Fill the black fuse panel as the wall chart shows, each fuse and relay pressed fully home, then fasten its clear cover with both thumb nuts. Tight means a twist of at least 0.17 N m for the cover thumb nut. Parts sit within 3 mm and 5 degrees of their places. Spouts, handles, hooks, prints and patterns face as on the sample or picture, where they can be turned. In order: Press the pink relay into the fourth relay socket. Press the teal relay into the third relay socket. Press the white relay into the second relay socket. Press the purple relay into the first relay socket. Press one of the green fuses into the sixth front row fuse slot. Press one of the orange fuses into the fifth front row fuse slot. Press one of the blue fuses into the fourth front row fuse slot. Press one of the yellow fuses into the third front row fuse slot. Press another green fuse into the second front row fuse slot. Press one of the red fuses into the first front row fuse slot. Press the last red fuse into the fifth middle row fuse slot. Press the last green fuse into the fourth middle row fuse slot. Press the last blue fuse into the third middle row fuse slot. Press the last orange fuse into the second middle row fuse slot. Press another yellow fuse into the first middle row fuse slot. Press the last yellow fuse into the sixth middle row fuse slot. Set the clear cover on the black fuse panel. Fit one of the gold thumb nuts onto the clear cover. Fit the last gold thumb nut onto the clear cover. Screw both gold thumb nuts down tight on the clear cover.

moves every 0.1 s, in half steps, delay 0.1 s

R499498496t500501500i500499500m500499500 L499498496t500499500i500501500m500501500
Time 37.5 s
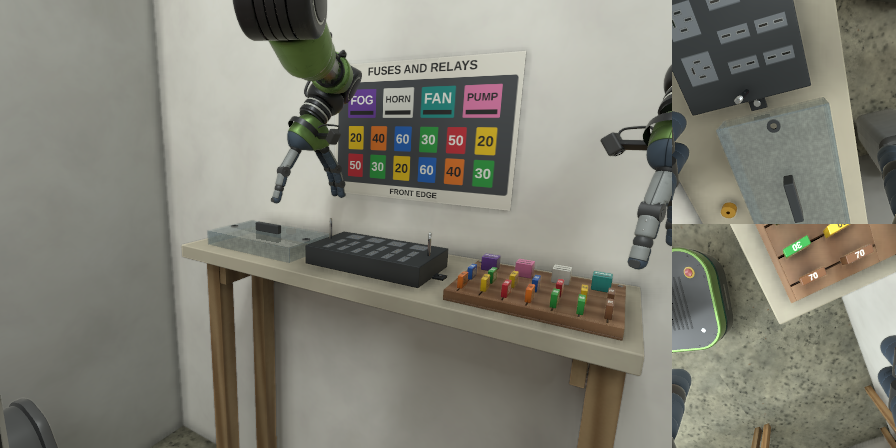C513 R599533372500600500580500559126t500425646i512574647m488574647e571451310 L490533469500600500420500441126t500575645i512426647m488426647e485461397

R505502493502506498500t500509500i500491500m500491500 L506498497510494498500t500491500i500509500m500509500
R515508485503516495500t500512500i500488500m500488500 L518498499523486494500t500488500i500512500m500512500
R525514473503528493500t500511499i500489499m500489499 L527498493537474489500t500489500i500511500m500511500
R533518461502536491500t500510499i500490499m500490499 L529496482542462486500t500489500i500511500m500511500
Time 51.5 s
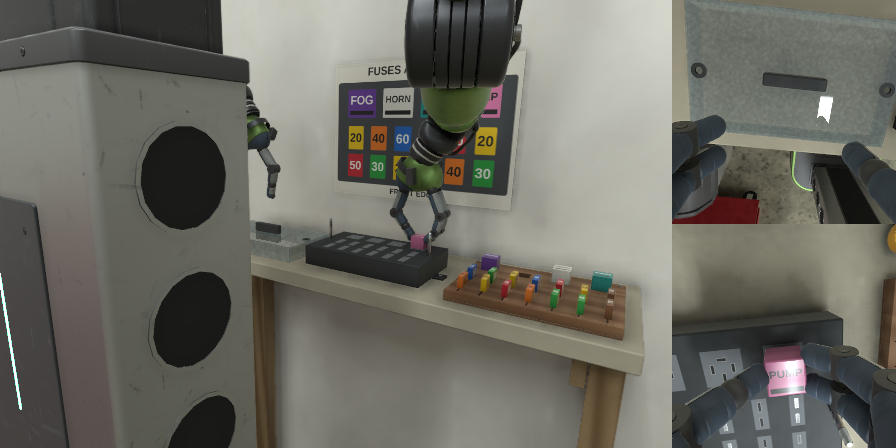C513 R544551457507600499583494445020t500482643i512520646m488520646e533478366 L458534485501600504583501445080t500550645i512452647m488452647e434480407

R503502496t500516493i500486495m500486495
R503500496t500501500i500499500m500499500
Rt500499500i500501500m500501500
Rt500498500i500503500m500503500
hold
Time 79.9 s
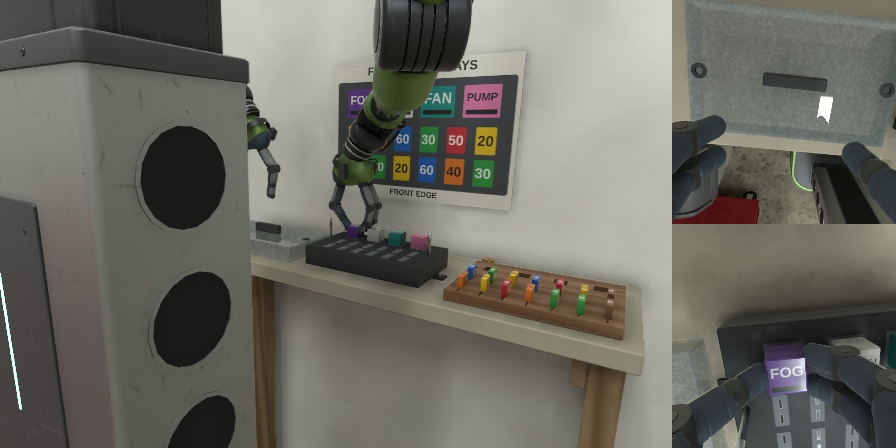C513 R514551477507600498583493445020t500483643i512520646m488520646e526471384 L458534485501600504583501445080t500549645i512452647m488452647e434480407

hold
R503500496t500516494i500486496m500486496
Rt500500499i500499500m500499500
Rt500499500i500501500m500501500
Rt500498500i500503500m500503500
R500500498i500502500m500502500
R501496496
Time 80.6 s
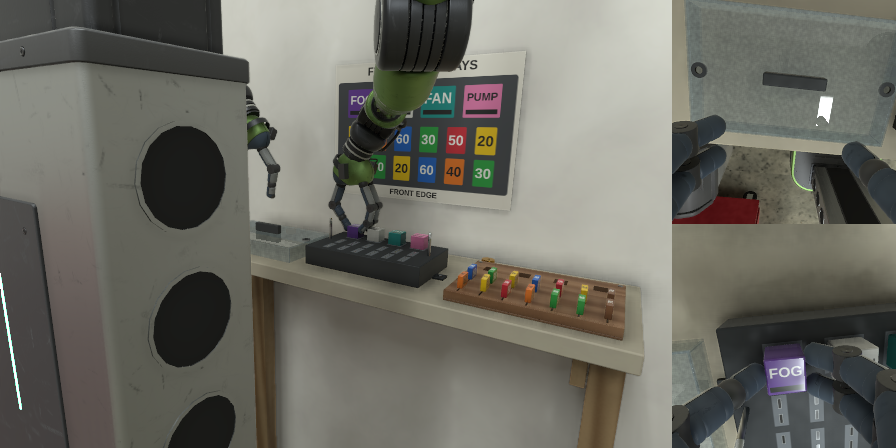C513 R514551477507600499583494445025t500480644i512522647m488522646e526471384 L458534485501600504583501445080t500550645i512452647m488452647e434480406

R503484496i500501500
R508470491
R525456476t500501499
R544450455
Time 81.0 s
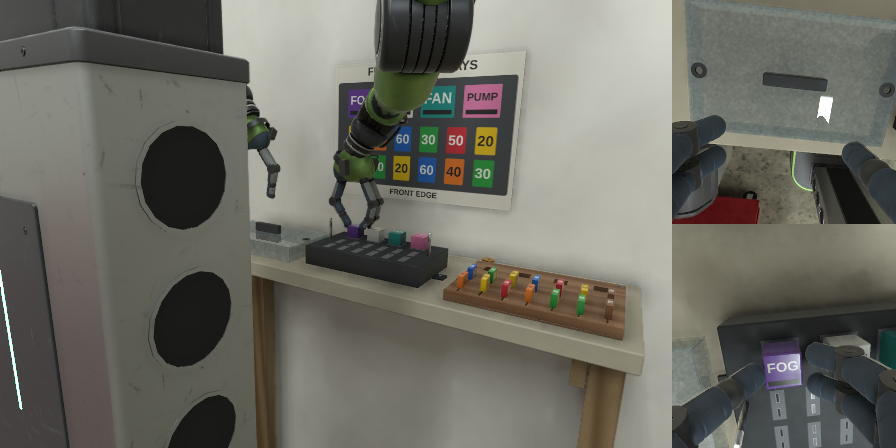C513 R514548476507600499583494445027t500479644i512523647m488523646e526472383 L458534485501600504583501445080t500549645i512452647m488452647e434480406

R569454431500502502500t500499500
R584460415499502504500t500497502i500501500m500501500
R596472405t500496502
R600480404501500504500
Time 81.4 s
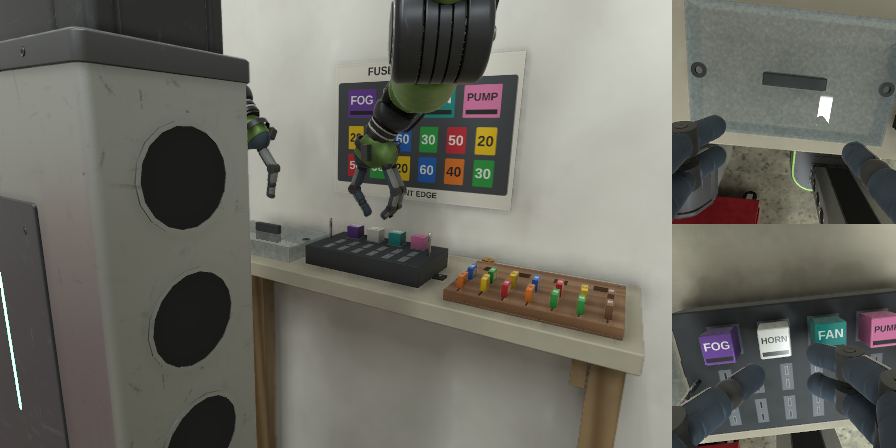C513 R526541465505600499583495444029t500478644i512524647m488523646e529476372 L458533485501600504583501445080t500549645i512452647m488452647e434480406

R600488402t500498501
R600494402501502504500
R600502402t500499500
R600508402499502504500t500499500
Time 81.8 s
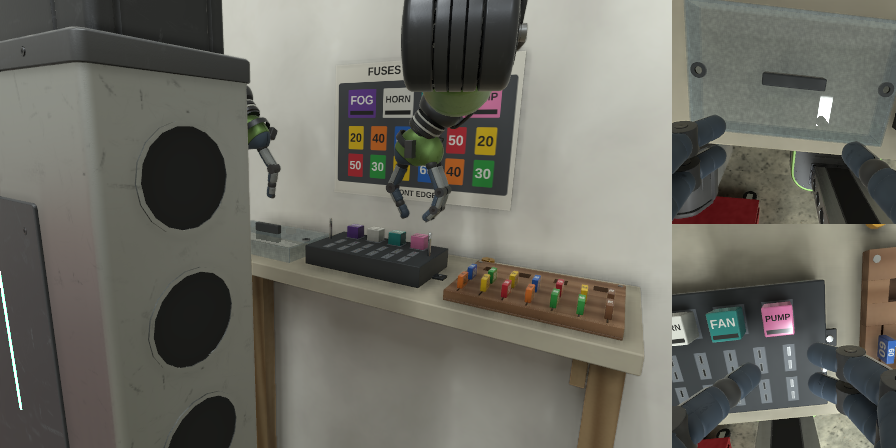C513 R543539449502600500583498444031t500475645i512524647m488524646e530479358 L459533485501600504583501445080t500549645i512452647m488452647e434480406

R598516403
R596526405500500502500
R586538416500500502500
R574546428
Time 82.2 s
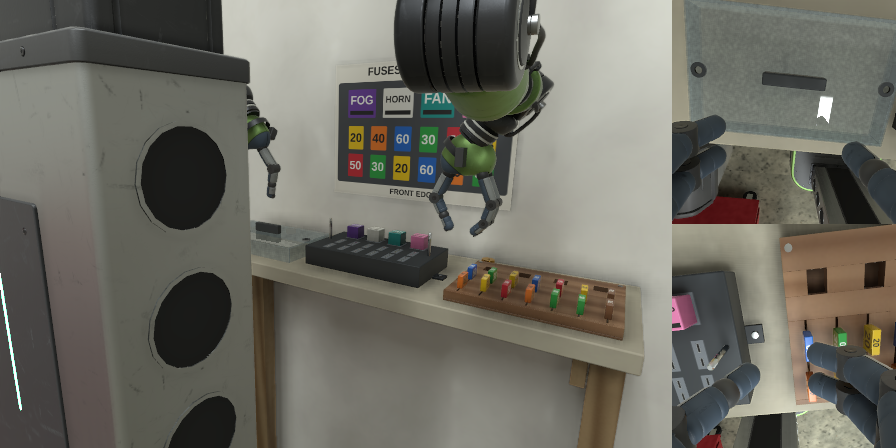C513 R560542432500600500583500444032t500475645i512524647m488524646e529480349 L459533485501600504583501445080t500550645i512452647m488452647e434480406

R551550450
R532546469
R515532484
hold
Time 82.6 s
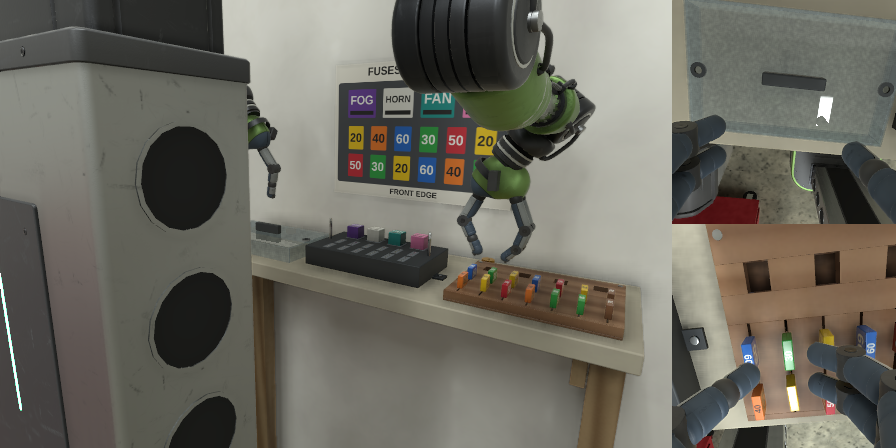C513 R569550424499600500583501444032t500475645i512524647m488524646e530480348 L459533485501600504583501445080t500550645i512452647m488452647e434480406

hold
R498500500
hold
hold
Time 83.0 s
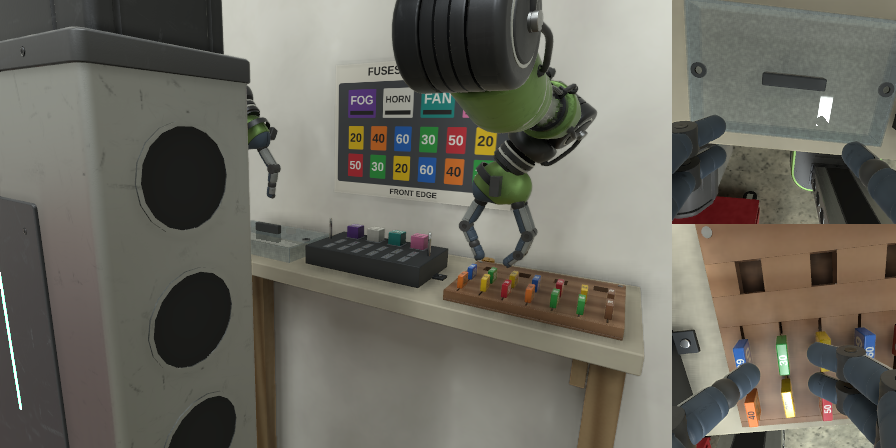C513 R569551424500600500583500444032t500475645i512524647m488524646e530480348 L459533485501600504583501445080t500549645i512452647m488452647e434480406

hold
R498502498t500504500i500496500m500497500
R498506498500498500500t500505500i500495500m500496500
R498512498t500505500i500495500
R500518500t500505500i500495500m500496500
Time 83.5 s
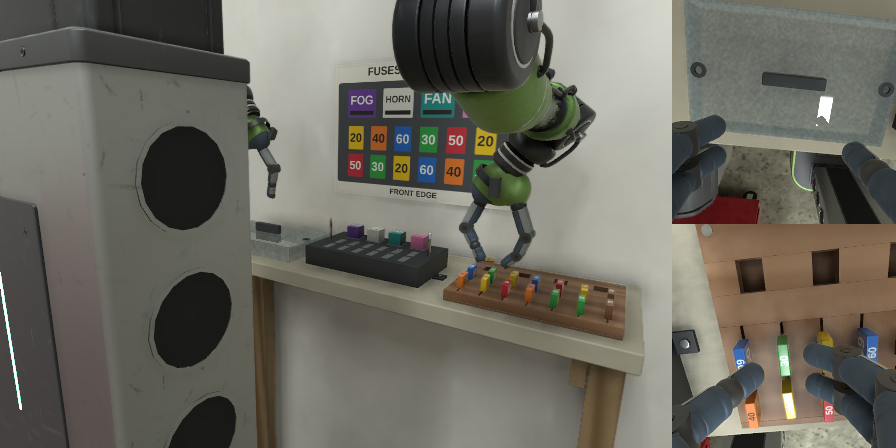C513 R569552424500600500583500444025t500478645i512521647m488521646e530480348 L459533485501600504583501445080t500550645i512452647m488452647e434480406

R500520500t500504500i500495500m500496500
R498520498m500496500
R498516498t500503499i500498499m500498500
R498512498t500508497i500494498m500495498
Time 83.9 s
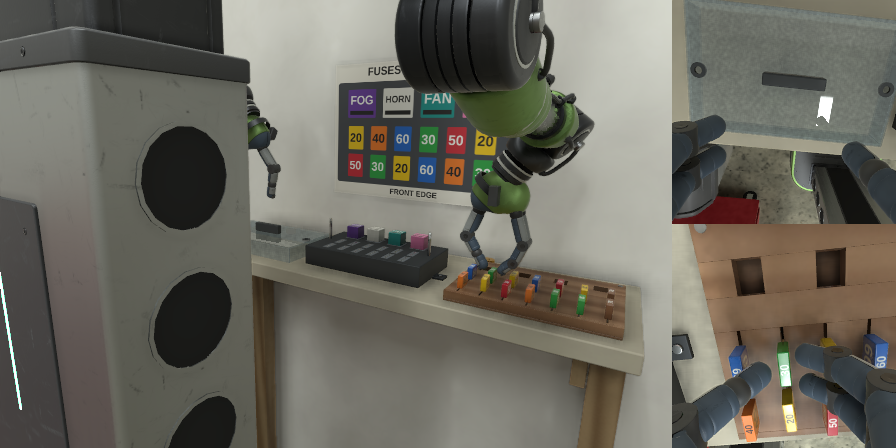C513 R569555424500600500583500444016t500483645i512516647m488517646e530480349 L459533485501600504583501445080t500550645i512452647m488452647e434480406

Rt500502500i500498500m500499500
Rt500504499i500496499m500497499
Rt500496502i500503501m500501501
hold
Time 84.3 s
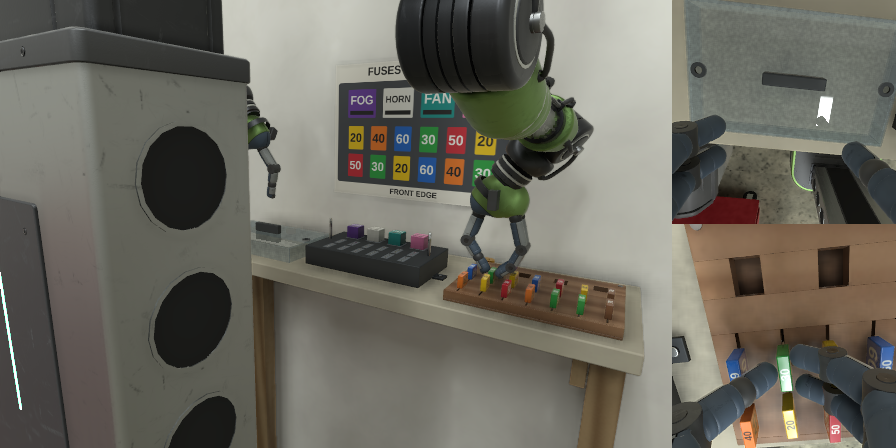C513 R569557424500600500583500444009t500487644i512512646m488514645e531480349 L459533485501600504583501445080t500550645i512452647m488452647e434480406

hold
R499500496t500504500i500496500m500497500
R499502496t500505500m500496500
Rt500505500
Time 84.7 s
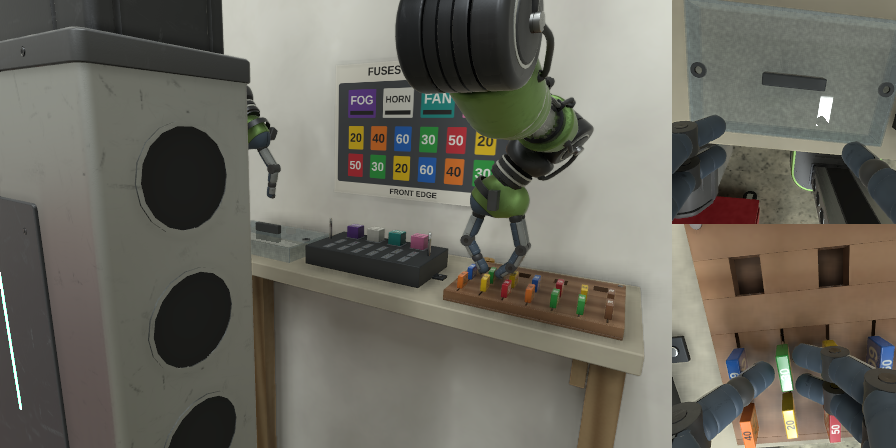C513 R569557424500600500583500444010t500486645i512513646m488514646e531480349 L459533485501600504583501445080t500550645i512452647m488452647e434480406

R498498498t500505500i500496500m500496500
R498488498t500505498i500497499m500497499
R498474500t500517490i500487494m500487494
R491456503t500528482i500478488m500478489
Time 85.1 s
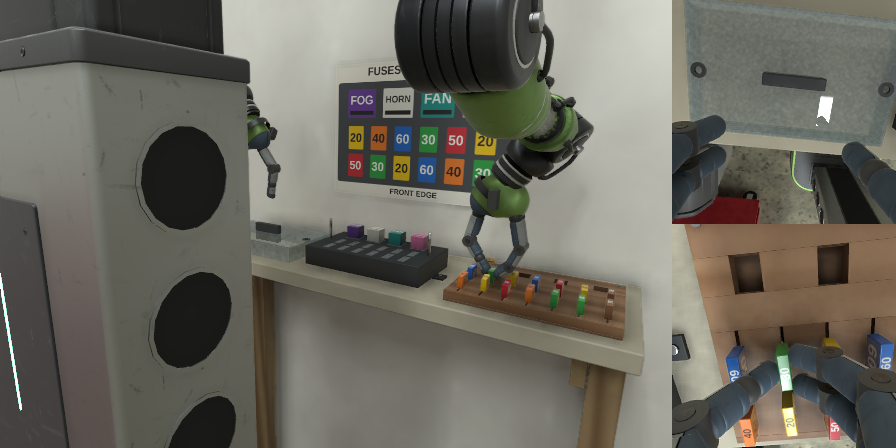C513 R569556424500600500583500444005t500489646i512511647m488512646e530480349 L459534485501600504583501445080t500549645i512452647m488452647e434480406

R479442506t500530480i500475486m500476487
R451438516498500498500m500476487
R424442525497500495500t500527482
R403454534495500493500i500474486
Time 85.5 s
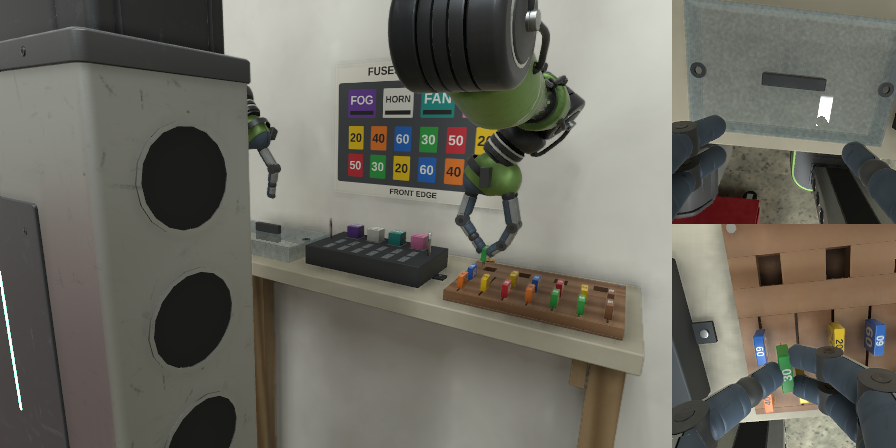C513 R564547426501600499583499444002t500492644i512511646m488511646e528480347 L459533485501600504583501445080t500550645i512452647m488452647e434480406

R391468540495500493500t500527483
R387484541495500493500
R391498540495500493500
R407514534
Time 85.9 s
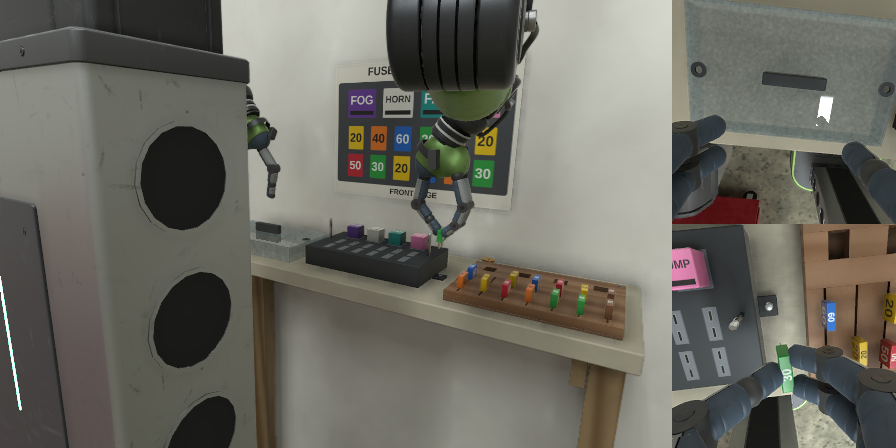C513 R546542432506600496583493444002t500492643i512511646m488511646e527480344 L458533485501600504583501445080t500550645i512452647m488452647e434480406

R426524526
R455530514
R477528506502500500500
R492520501
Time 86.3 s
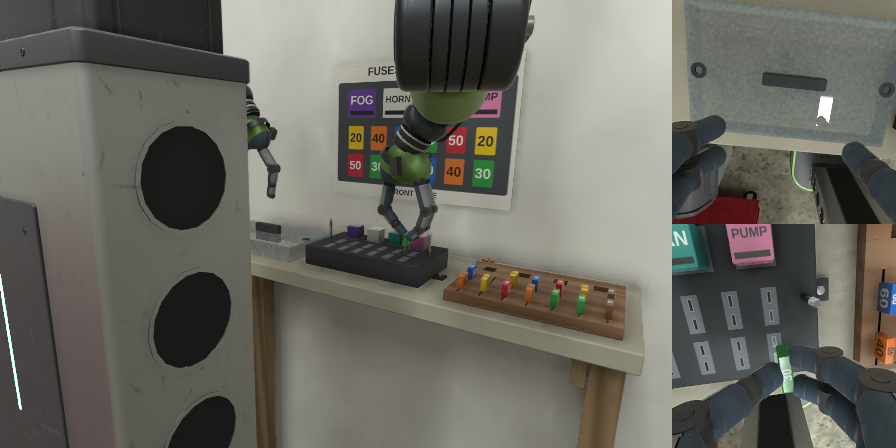C513 R534546437507600495583491445002t500492643i512511646m488511646e527480346 L459534485501600504583501445080t500550645i512452647m488452647e434480406

R498510498
hold
hold
hold
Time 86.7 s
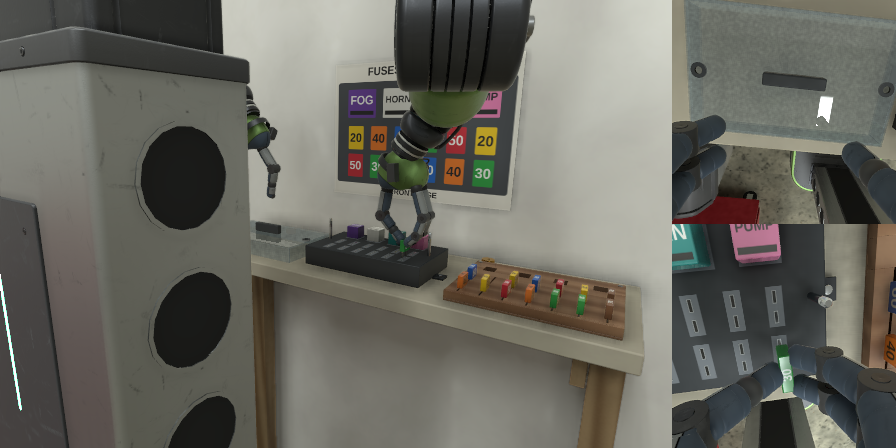C513 R534548437507600495583491445002t500492643i512511646m488511646e527480346 L459533485501600504583501445080t500550645i512452647m488452647e434480406

R498500500498502498500
R498500500497506495500
R498504500
R498508500
R500514498t500526484i500474485m500475486
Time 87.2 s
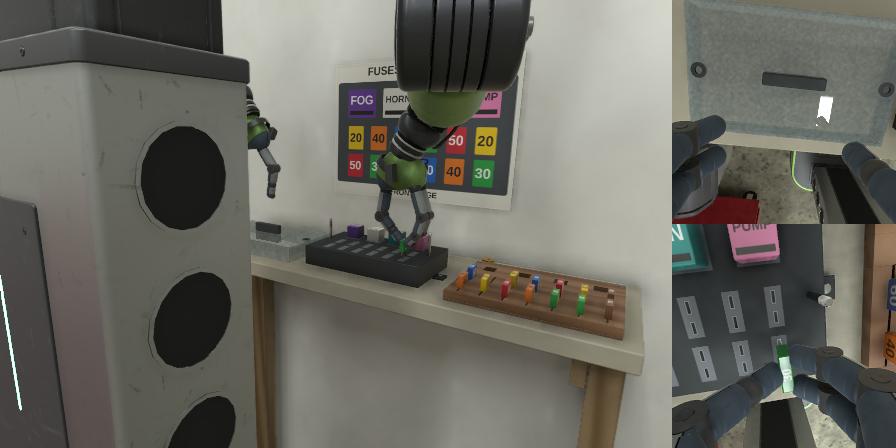C513 R533548437509599494581489443002t500492643i512511646m488511646e527480346 L459534485501600504583501445080t500550645i512452647m488452647e434480406

R500516498500500498500
R500512498
hold
hold
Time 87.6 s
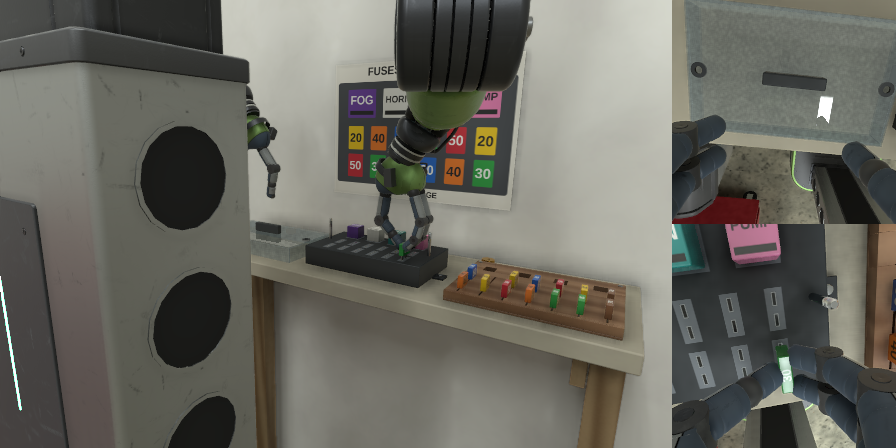C513 R533550437510599494581488443002t500492643i512510646m488511645e527480347 L458533485501600504583501445080t500549645i512452647m488452647e434480406

hold
R501516496
R500520498
R501526496
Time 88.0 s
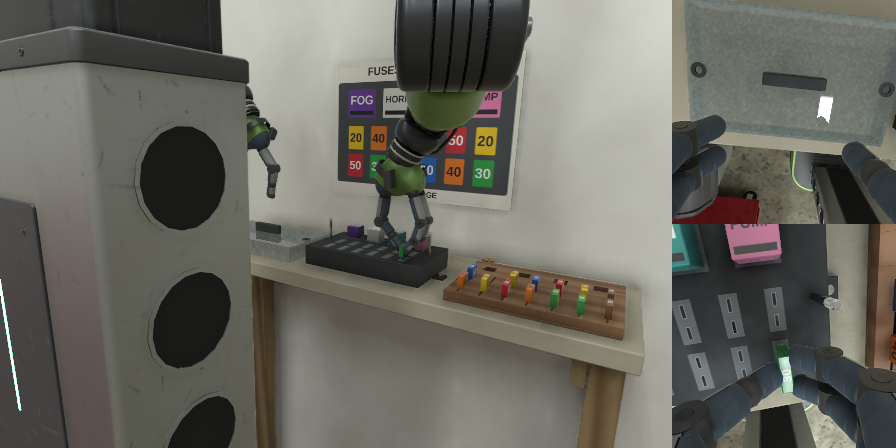C513 R533551437510599493581488443002t500492643i512510646m488511645e527480347 L459534485501600504583501445080t500549645i512452647m488452647e434480407

R501528496
R501528496t500528483i500476488m500476489
hold
R503510496
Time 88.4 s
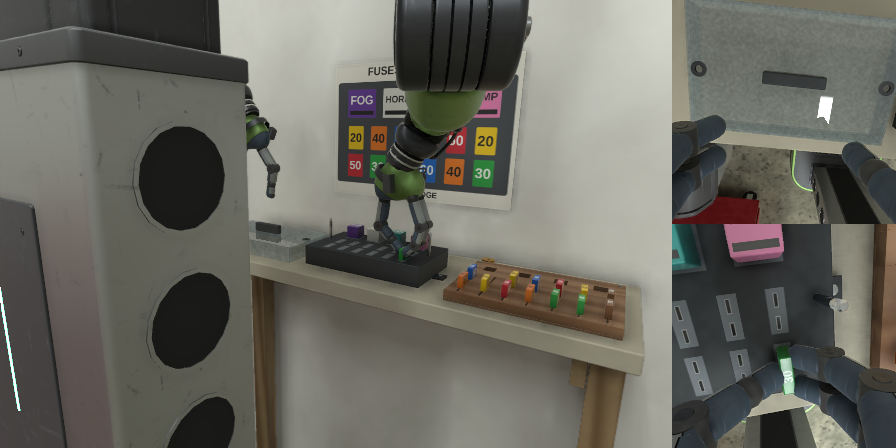C513 R533552437510599494581488443002t500493643i512511645m488512645e527480347 L458533484501600504583501445080t500549645i512452647m488452647e434480407

R503502496
R503500496
hold
hold
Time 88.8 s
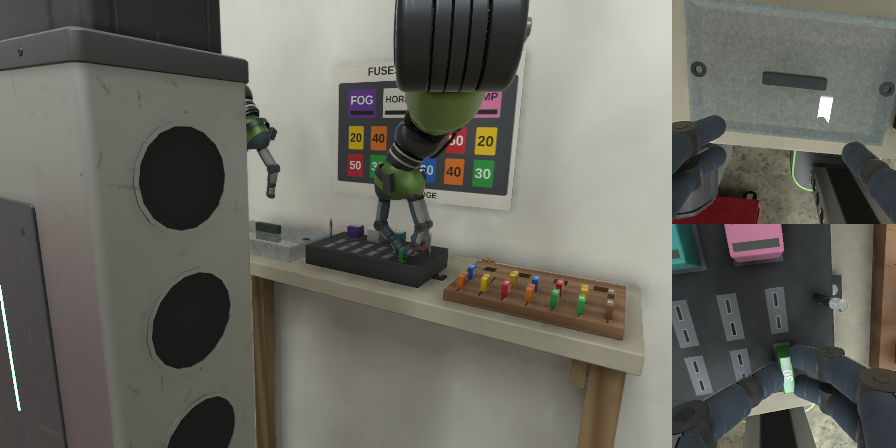C513 R533552437510599494581488443002t500492643i512511646m488512645e527480347 L458534485501600504583501445080t500550645i512452647m488452647e434480406

hold
Rt500521487i500481491m500481491
R500500498t500508497i500493498m500493498
Rt500499500i500501500m500501500
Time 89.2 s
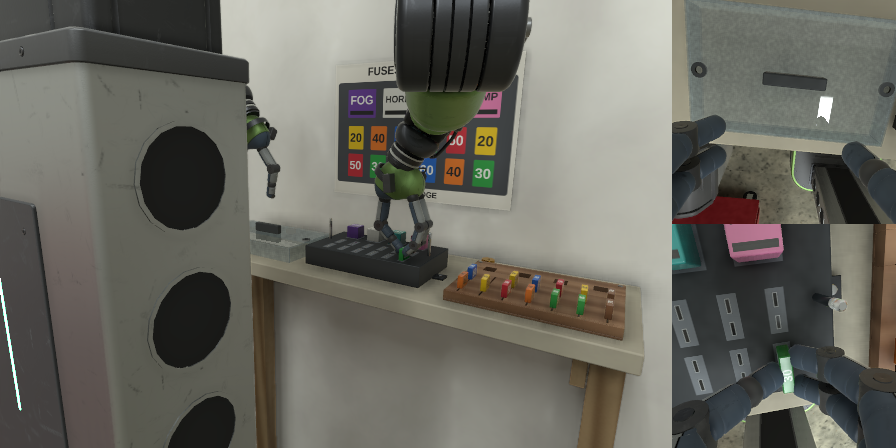C513 R533552437510599493581488443003t500491644i512512646m488512646e527480347 L458533485501600504583501445080t500550645i512452647m488452647e434480406

R500498498t500498500i500502500m500502500
R501488496m500502500
R505474495
R517460483502500502500
R534454467503500505500m500499500
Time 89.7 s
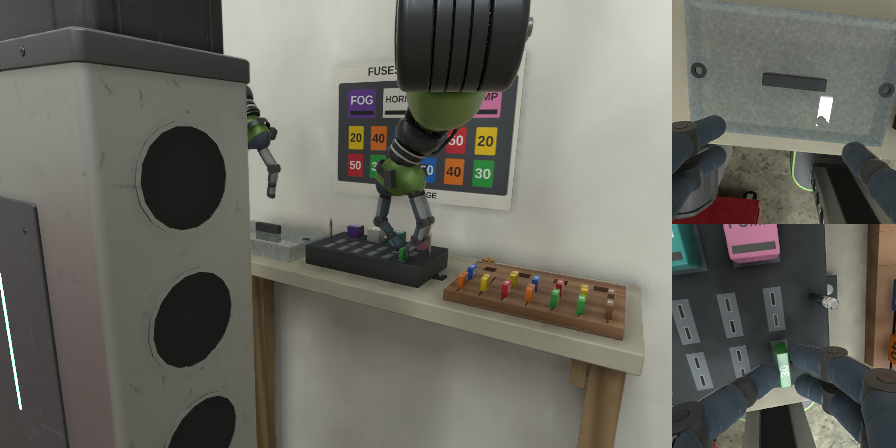C513 R534549437510599494581488443008t500489644i512513646m488514646e527480346 L459534485501600504583501445080t500550645i512452647m488452647e434480406

R556466445505498507500t500498500i500501500m500499500
R573486430507496509500t500496501i500502500m500501500
R583510421508496512500t500495502i500502501
R580530425508496512500
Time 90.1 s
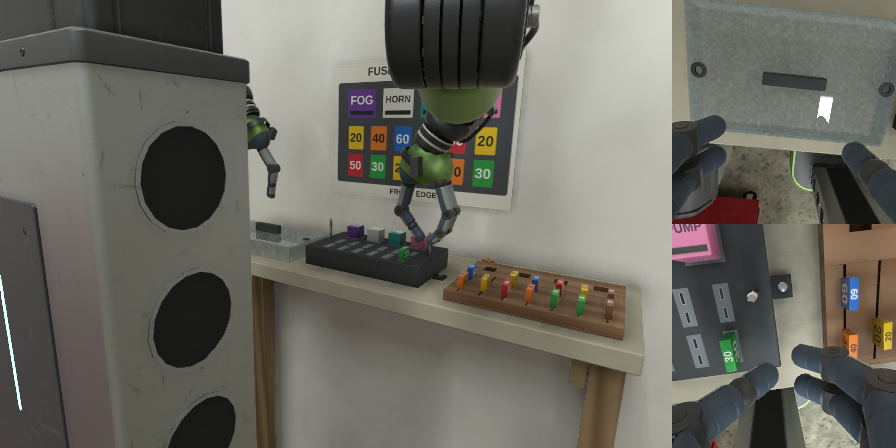C513 R543545428505600497582494443010t500487644i512514646m488514646e525480340 L459533485501600504583501445080t500550645i512452647m488452647e434480406

R566548438505498509500
R546556457
R525550476t500499500
R510540488500500500500
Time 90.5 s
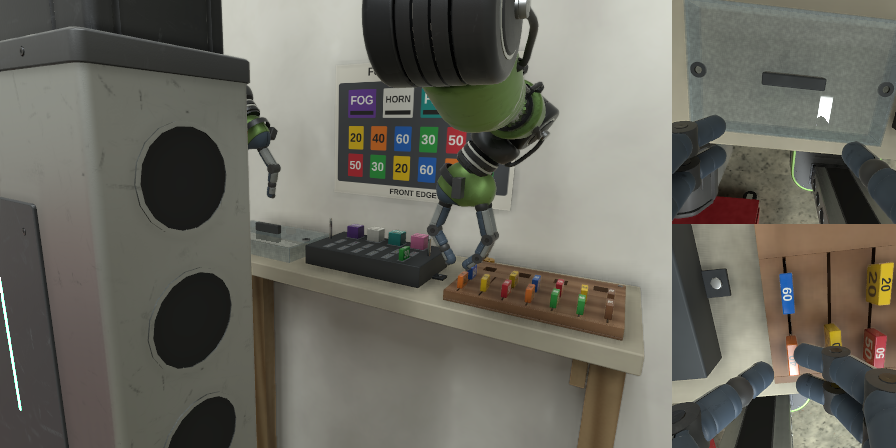C513 R554553419500600500583500444014t500484645i512515647m488515646e522480338 L459533485501600504583501445080t500549645i512452647m488452647e434480406

hold
R500510498
hold
hold
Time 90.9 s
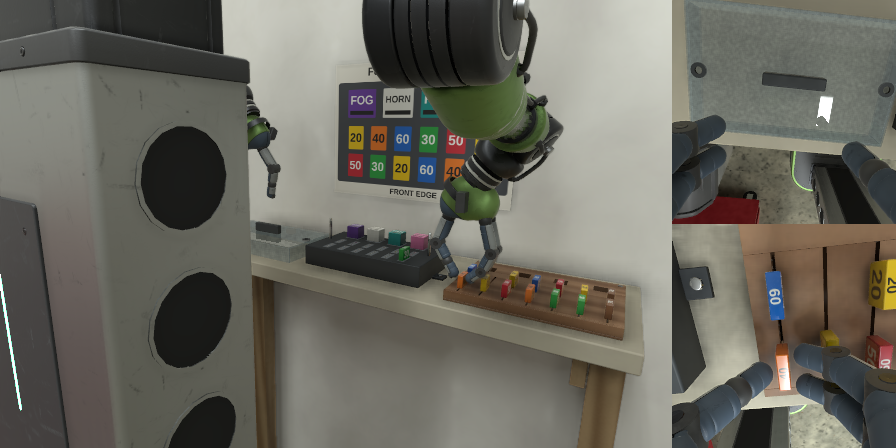C513 R555557418500600500583500444015t500483645i512515647m488515646e523480338 L459533485501600504583501445080t500549645i512452647m488452647e434480406

hold
R500500498t500504501i500495500m500496501
R500502498t500504501
Rt500505500i500494500m500495500
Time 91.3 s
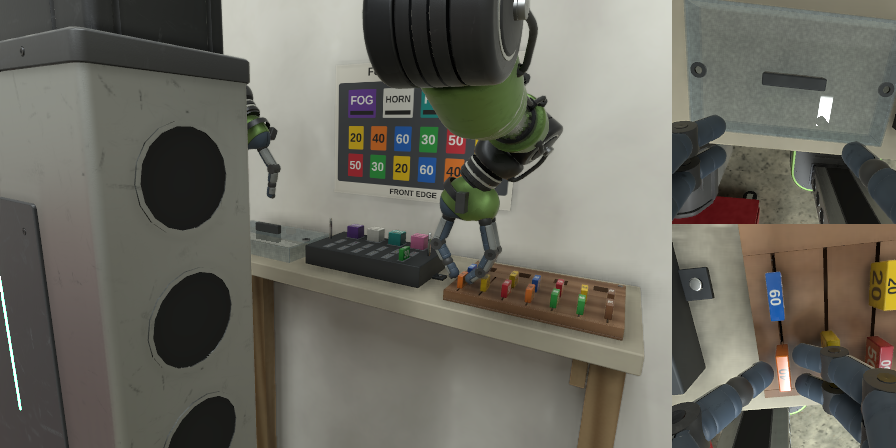C513 R555557418500600500583500444011t500485646i512513647m488514647e523480339 L459533485501600504583501445080t500549645i512452647m488452647e434480406

R498498498t500506500i500494500m500494500
R498488498t500502500i500499500m500494500
R498474500t500508496i500494497m500494497
R493456505t500520489i500484492m500485492
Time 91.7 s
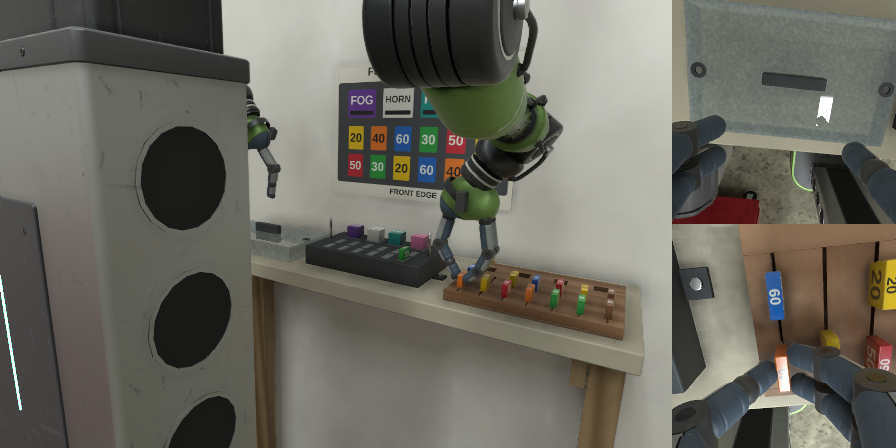C513 R555556418500600500583500444006t500487647i512511648m488510648e523480338 L459533485501600504583501445080t500550645i512452647m488452647e434480406

R481440513t500531480i500476487m500477487
R460434530498500498500t500532479i500474485m500475486
R439436546497500495500t500530480i500473485m500474486
R422448563495500493500
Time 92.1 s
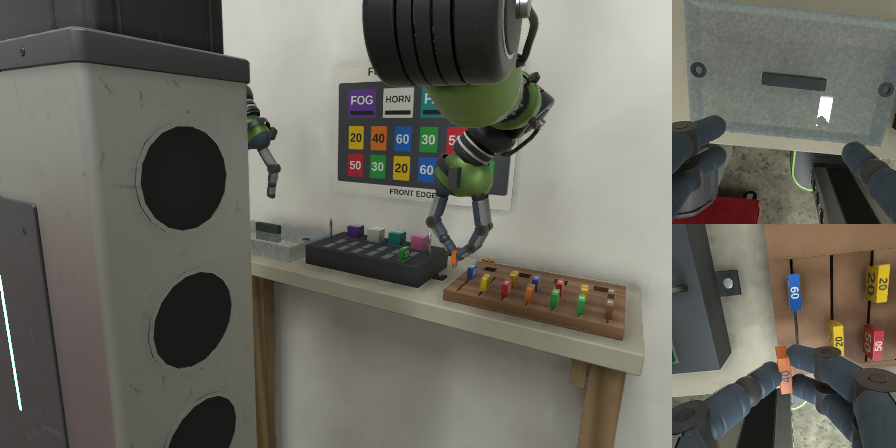C513 R552548420500600500583499444002t500491644i512510647m488510647e522480337 L459533485501600504583501445080t500550645i512452647m488452647e434480406

R412462572495500491500t500529481
R408482575495500491500
R410498574495500493500
R424518562497502495500
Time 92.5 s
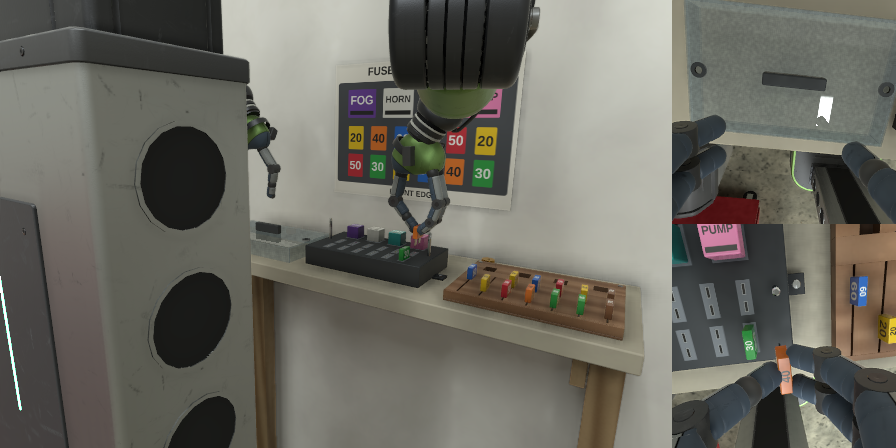C513 R537541433507600496583492445002t500491644i512510647m488510647e526480341 L459534485501600504583501445080t500550645i512452647m488452647e434480406

R441532547
R465538526
R484534511
R496522501
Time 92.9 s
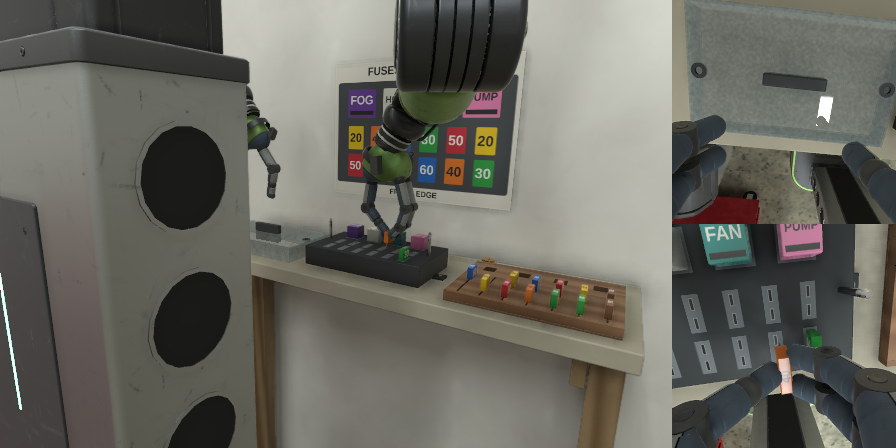C513 R527546441508599494582490444002t500491644i512510647m488510647e527480349 L458534485501600504583501445080t500549645i512452647m488452647e434480406

hold
hold
hold
R500500498498498498500
R502502500497498495500
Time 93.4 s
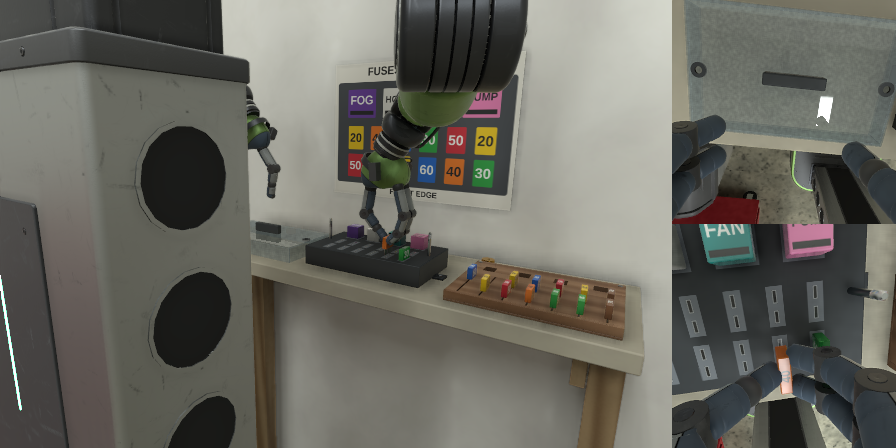C513 R527548442508600495582491444002t500491644i512510647m488510647e527480349 L459533485501600504583501445080t500549645i512452647m488452647e434480406

R502504500
R500508498t500529482i500472484m500474485
R499514496
R499516496
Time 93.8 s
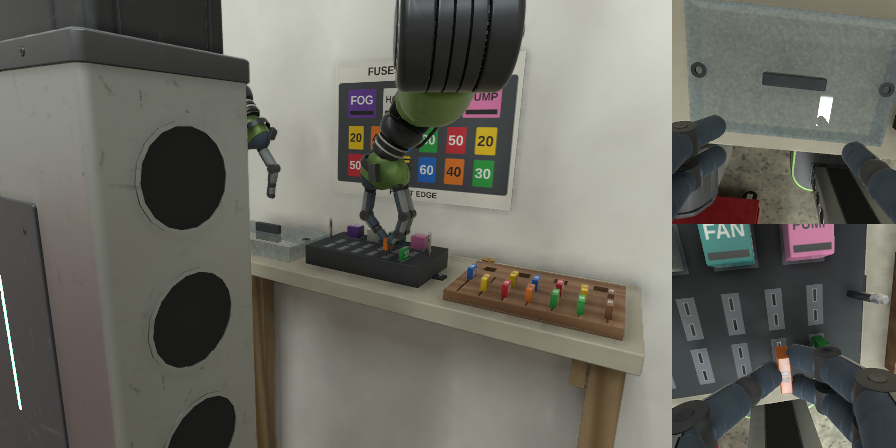C513 R527549442510599493583488445002t500491644i512510647m488510647e527480351 L459534485501600504583501445080t500549645i512452647m488452647e434480406

R500512498
hold
hold
hold
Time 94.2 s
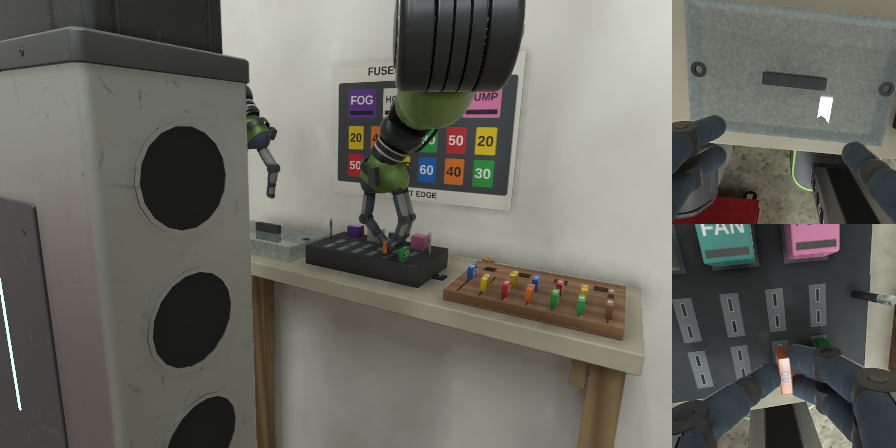C513 R527550442510599494583488445002t500491644i512510647m488510646e527480351 L458533485501600504583501445080t500550645i512452647m488452647e434480406

R500514498
R501522496
R501526496t500528483
R501530496
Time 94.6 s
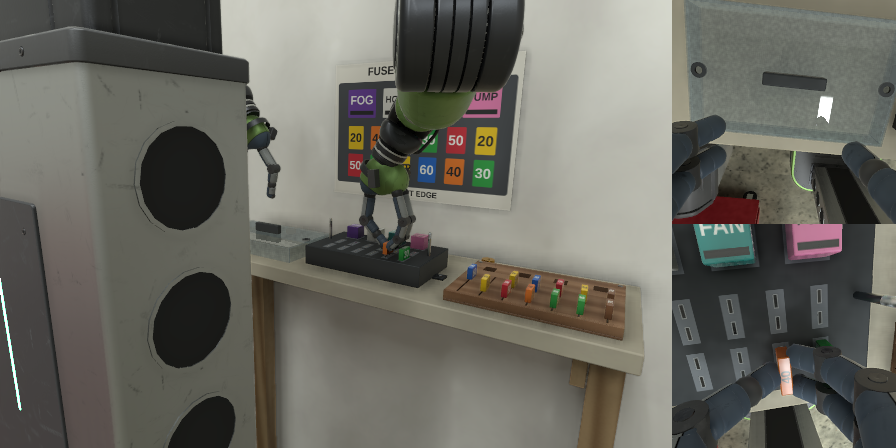C513 R527551442510599493583488445002t500491644i512510647m488510646e527480351 L458533485501600504583501445080t500549645i512452647m488452647e434480407

R501528496t500529481i500474486m500474487
hold
R503512496
R503502496
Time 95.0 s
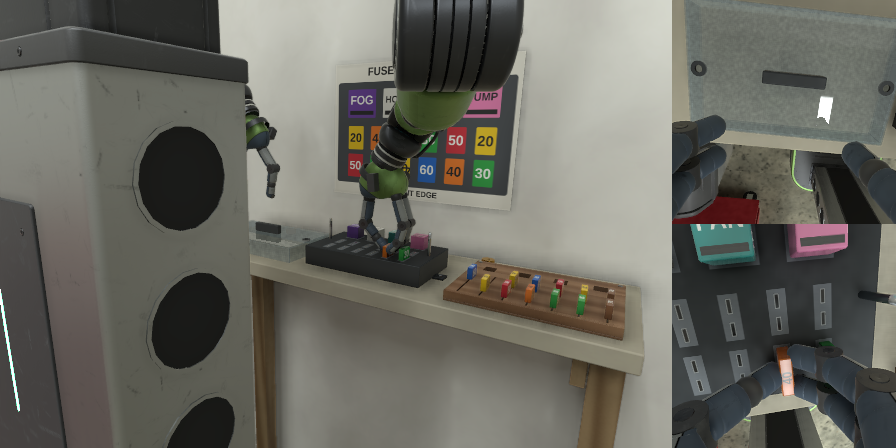C513 R527552442510599494582488445001t500492643i512511646m488511646e527480352 L458533484501600504583501445080t500549645i512452647m488452647e434480407

hold
hold
hold
hold
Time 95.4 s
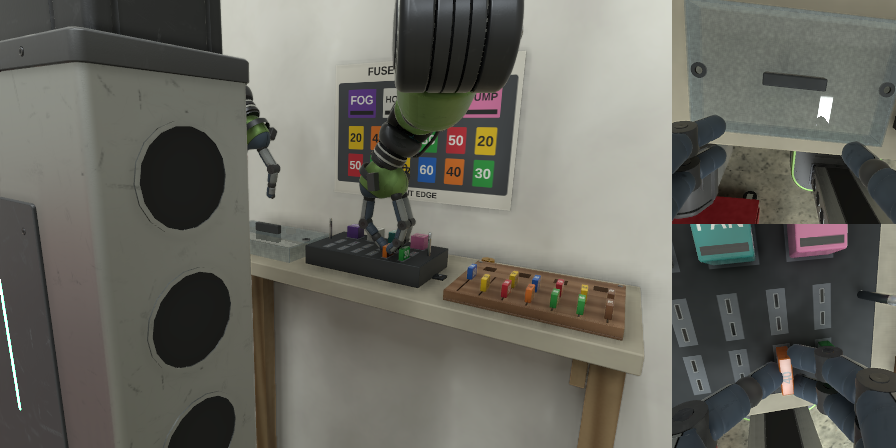C513 R527552442510599493583488445002t500492643i512510646m488510646e527480351 L458534485501600504583501445080t500549645i512452647m488452647e434480407

R501500496t500523487i500479490m500480490
Rt500508496i500493497m500493497
R500500498t500499500i500501500m500501500
R500498498t500498500i500502500m500502500
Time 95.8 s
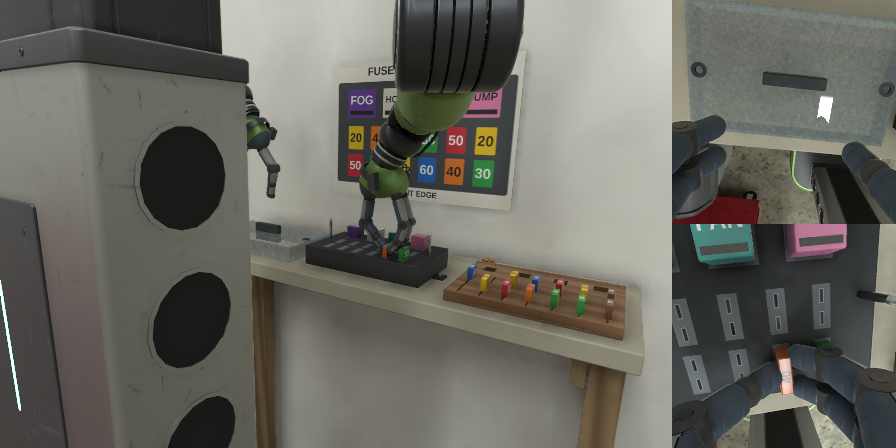C513 R527552442510599493583488445003t500491644i512511646m488511646e527480351 L458534485501600504583501445080t500549645i512452647m488452647e434480407

R503484496t500498500i500503500m500503500
R505468497
R512454492502490500500t500499499
R520448487502478500500
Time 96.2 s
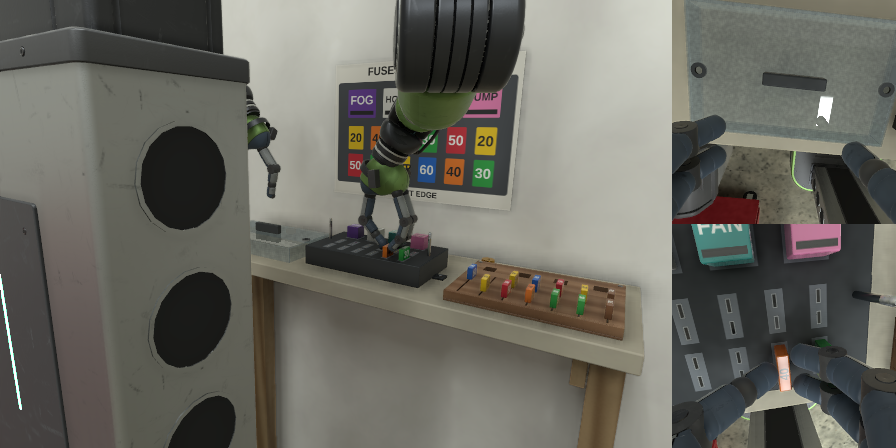C513 R527550442510599493583488445009t500487644i512514647m488514646e527480351 L459534485501600504583501445080t500549645i512452647m488452647e434480406

R527454484506456499500t500498501i500501500m500501500
R531464485513436498500t500497502
R531476483521418496500i500501500m500501500
R532482481528408491500t500498501
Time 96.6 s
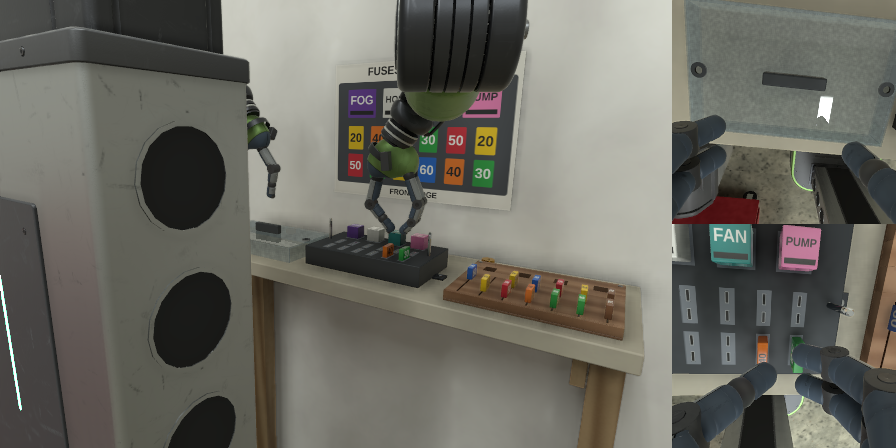C513 R531542440511599499593489464012t500486644i512515647m488515646e527480349 L459533485501600504583501445080t500549645i512452647m488452647e434480406

R532486481533404485500
R529490483532402479500
R529492483527400474500
R529494485522400469500
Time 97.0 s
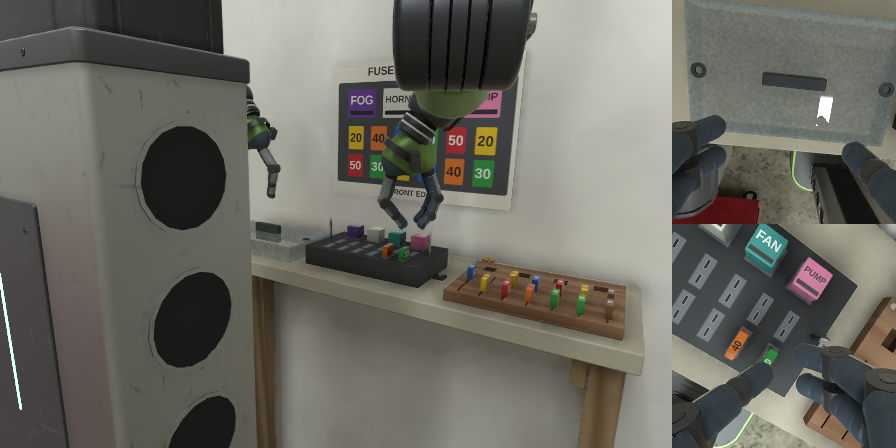C513 R537540438512596524597484515014t500484645i512515647m488515646e526480343 L459533485501600504583501445080t500549645i512452647m488452647e434480406

R529496485512400466500
R529498485505400462500
R529498487497402459500
R529498487493402458500
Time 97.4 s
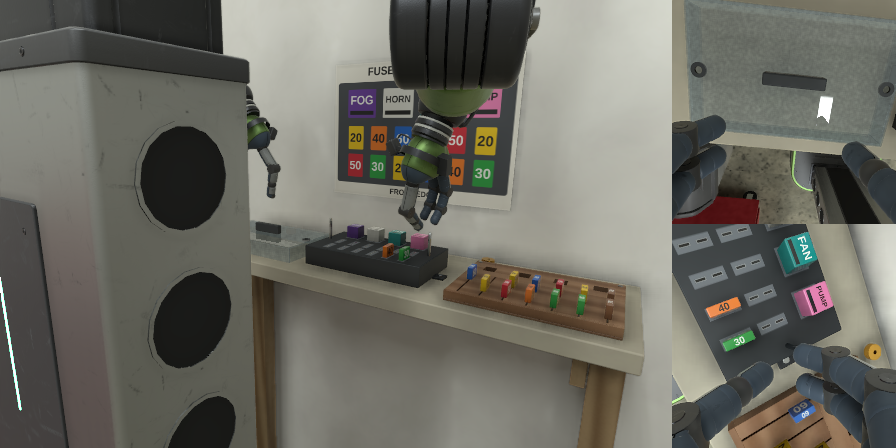C513 R542539436511591540568464564014t500484645i512515647m488515646e526480341 L459533485501600504583501445080t500549645i512452647m488452647e434480406

R529500487489402457500
R531502487485402459500
R531504487483404458500
R533506485481404458500
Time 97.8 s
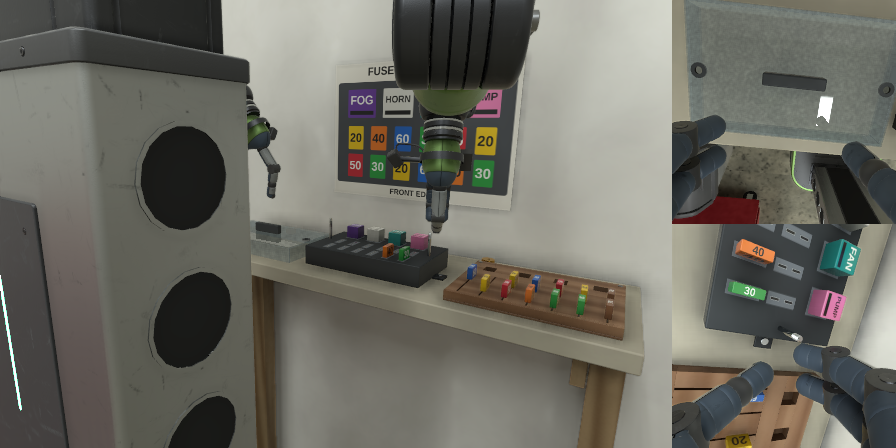C513 R547539434509590542519457588014t500484645i512515647m488515646e526480342 L459533485501600504583501445080t500550645i512452647m488452647e434480406

R533508485479404460500
R535510486472404463500
R535514486462408471500
R537520488452414482500
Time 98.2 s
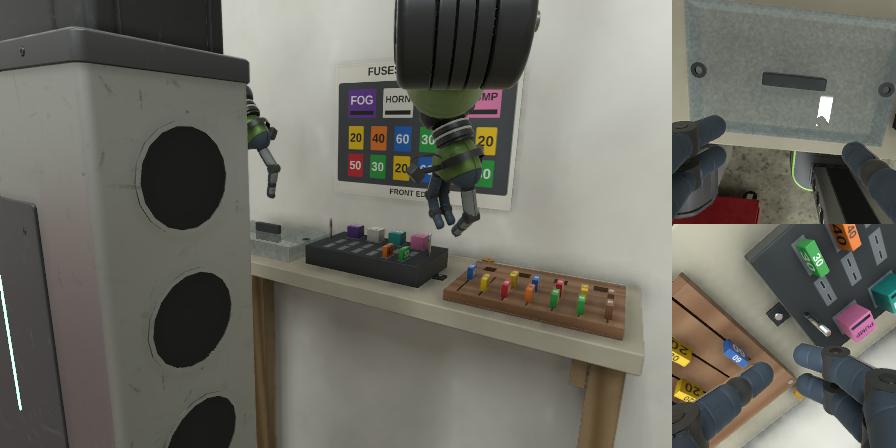C513 R553540432508593535451473583014t500484645i512515647m488515646e526480342 L459533485501600504583501445080t500550645i512452647m488452647e434480406

R539528488448434497500
R538534490450454506500
R528542491462476508500
R520544491479490506500
